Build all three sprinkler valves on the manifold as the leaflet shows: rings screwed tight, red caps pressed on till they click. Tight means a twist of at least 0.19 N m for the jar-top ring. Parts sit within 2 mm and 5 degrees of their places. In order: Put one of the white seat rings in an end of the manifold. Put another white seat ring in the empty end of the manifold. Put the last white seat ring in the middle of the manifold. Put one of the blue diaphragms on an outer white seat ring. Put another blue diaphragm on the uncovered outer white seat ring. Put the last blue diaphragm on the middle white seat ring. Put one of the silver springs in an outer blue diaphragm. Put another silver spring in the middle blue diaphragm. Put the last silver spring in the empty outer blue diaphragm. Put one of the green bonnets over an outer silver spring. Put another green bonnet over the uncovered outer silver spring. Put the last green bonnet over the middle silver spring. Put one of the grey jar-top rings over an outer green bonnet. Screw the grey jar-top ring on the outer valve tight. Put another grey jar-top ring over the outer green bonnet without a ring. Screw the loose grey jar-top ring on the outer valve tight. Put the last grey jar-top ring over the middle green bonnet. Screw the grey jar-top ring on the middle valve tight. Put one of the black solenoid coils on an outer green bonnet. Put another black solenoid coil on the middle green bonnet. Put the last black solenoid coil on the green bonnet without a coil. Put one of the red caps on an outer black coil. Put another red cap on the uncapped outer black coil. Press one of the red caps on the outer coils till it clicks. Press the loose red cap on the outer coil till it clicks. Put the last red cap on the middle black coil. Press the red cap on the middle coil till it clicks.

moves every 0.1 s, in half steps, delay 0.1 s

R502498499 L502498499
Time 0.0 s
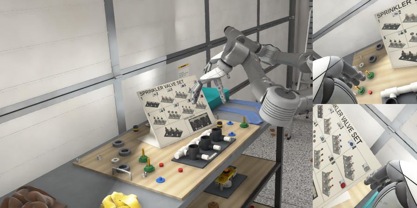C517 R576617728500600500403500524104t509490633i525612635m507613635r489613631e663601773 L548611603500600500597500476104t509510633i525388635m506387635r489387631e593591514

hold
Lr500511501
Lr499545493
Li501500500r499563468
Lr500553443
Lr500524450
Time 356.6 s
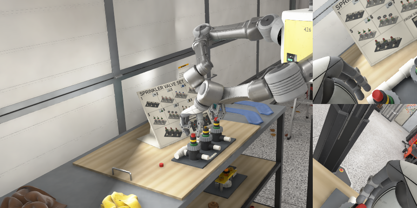C517 R562648652500600500584500446015t516533634i525564635m507564635r489546560e562559737 L528646601501600500576499435037t515474634i526416637m507425635r489456571e597572514

R502482500t499495500i500508500m500509500r500499503 L420544488500458502500i499507499
R496472499m500507500r500499506 L411550486500452502500
R486476501t500498500r500499506 L411554486498448502500i500502499e485554583
R476486503t500501500r500499506e492490493 L416554487498450502500e483548594
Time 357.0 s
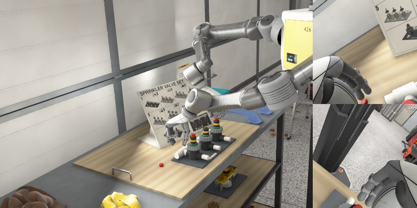C517 R562645652500600500584500446027t515528634i525571635m507572635r489545564e563557737 L511656599502600500592498461034t514474634i525423636m507425635r489456571e594582525

R476496503r500499505e492494491 L424550489499458504500e487540595
R484498501r500499504 L437542491499466504500
R494502499r500499503 L458532493499476504500
R500504500 L476522495499484504500
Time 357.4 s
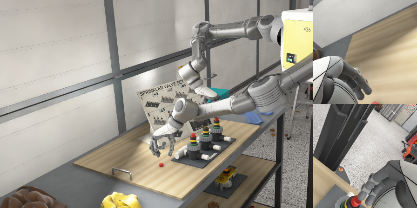C517 R557644653500600500584500446026t515529634i526572635m507572635r489544570e562556736 L497665597502600500599498486033t514474634i526424635m507425635r489456571e591589543

R504506499 L491510496
R504508499
R504508497 L502498498
R502510500
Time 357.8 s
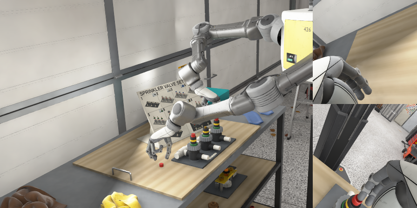C517 R557645653500600500584500446026t515529634i525571635m507572635r489543571e562557736 L493668597501600500600499493033t514474634i526424635m507425635r489456571e591591549

R500514500i500501501 L502498500
R500516500
R500516500i500502502
R500518500i500503502
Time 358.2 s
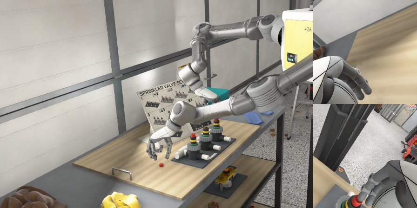C517 R557646653501600500584499446025t515529634i525569634m507572635r489543571e561557736 L493668597500600500600500493033t514474634i526424635m507425635r489456571e591592549

Ri501504502
Ri501505502
Ri501506503
R498518502i500507503
hold
Ri500508502
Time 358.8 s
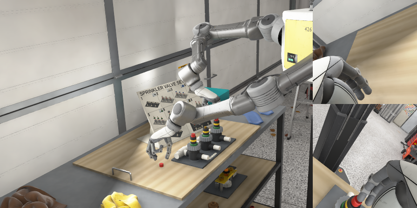C517 R557646653502600500584499446025t515529634i525569635m507572635r489543571e561558735 L493668597500600500600500493033t514474634i526424635m507425635r489456571e591592550

Ri501508502
Ri501508502 L500498498
Ri501508502
Ri501509502
hold
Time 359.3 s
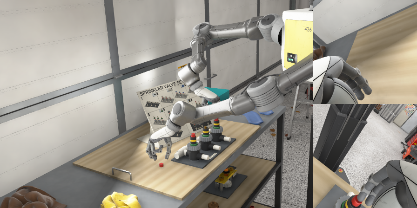C517 R557646653502600500584498446025t515529634i525570635m507572635r489543571e561558735 L493668596500600500600500493033t514474634i526424635m507425635r489456571e591592550

Ri501509503
R502498500500500500500i501509503
Ri501510503
R502502498
Ri500498499
Ri499497499
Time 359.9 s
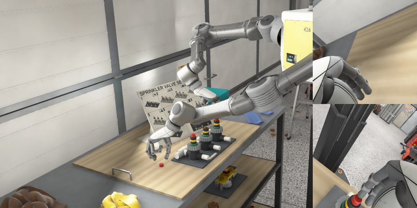C517 R557645653503600500584497446029t515529634i526578637m507572635r489543571e561557736 L493668597500600500600500493033t514474634i526424635m507425635r489456571e591592549

Ri499496499 L504498499
Ri499495499
R502498500500500500500i499495499
Ri499495499
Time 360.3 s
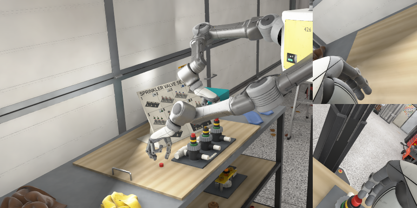C517 R557645653502600500584498446028t515529634i526575636m507572635r489543571e561557736 L493668597500600500600500493033t514474634i526424635m507425635r489456571e591591549

Ri500498499
hold
hold
Rt499496500i500505500m500504500 L505510497t501496500i500502500m500503500
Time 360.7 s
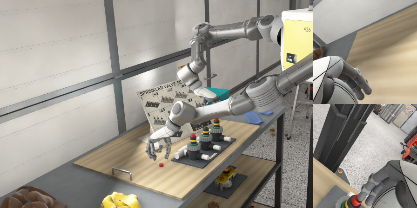C517 R557645653503600500584498446026t515529634i525571635m507572635r489543571e561557736 L493668597500600500600500493033t514474634i526424635m507425635r489456571e591591549

Rt499493500i500508501m500507500 L505522497t501495500i500504500m500505500
Rt499491500i500509501m500509500 L504530499t501495500
Rt499494500i500506500m500506500 L504532499t501496500i500504500m500505500
L504526499t501496500i500504500m500505500
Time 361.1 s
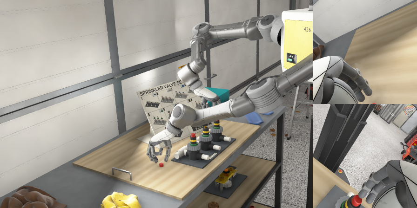C517 R557645653503600500584498446039t514523634i525578636m507578635r489543571e561557736 L493672596500600500600500493025t515470634i526428635m507429635r489456571e592593552

L506516499t501496500i500504500m500505500
Lt501496500i500504500m500505500
L503500497t501496500i500504500m500505500
Lt501496500i500504500m500505500
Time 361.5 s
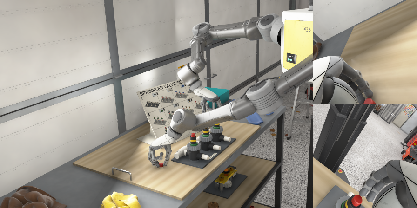C517 R557645653503600500584498446045t514520634i525581635m507581635r489543571e561557736 L493676596500600500600500493015t516465634i526432635m507435635r489456571e593596555

L504498499t500501500i500502500m499500500
Lt500495499i499501500m499501499
Lt501491497i499503499m499503498r500500497
Lt501489497m500505498
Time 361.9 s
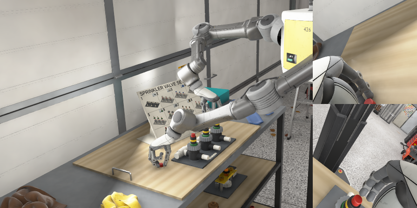C517 R557645653503600500584498446045t514520634i525581635m507581635r489543571e561557736 L493676596500600500600500493013t516464635i526434636m506437635r489456571e593596555

Lt501492498m500503499r500500497
Lt500493498i499505498m500503499r500500497
L504496499t500493498r500500497
R502498500501500504500 L504484499t500493498r500500497
